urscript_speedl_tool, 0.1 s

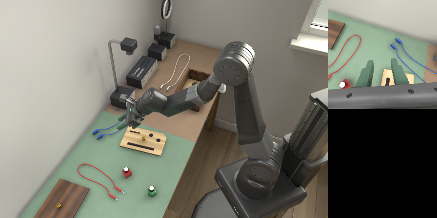R -185 929 768, -66 75 9, 2 -11 99, 34. Base. Camera 1133, 0 74 68, 100 0 0

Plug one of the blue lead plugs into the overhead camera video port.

speedl(in_tool([0.038, 0.093, 0.174, 0.79, 0.10, -0.49]), a=5)
rq_move(177)
set_base([0.000, 0.000, 0.00])
